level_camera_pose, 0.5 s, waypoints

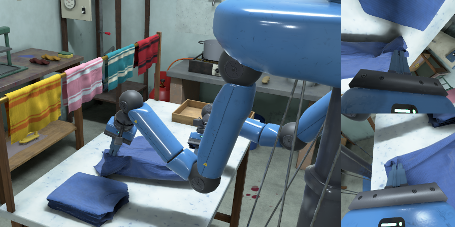R 120 696 1164, -27 62 -74, -93 3 36, 3. L -166 638 1151, -28 92 27, -93 -33 16, 3. Base. Camera 759, 2 39 92, 100 -5 0
R530674541473562426407503536003 L459659538472592527407467516003 B500500500

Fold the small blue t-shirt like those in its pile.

R530675541473562426407503536000 L460660547466593517415462536000
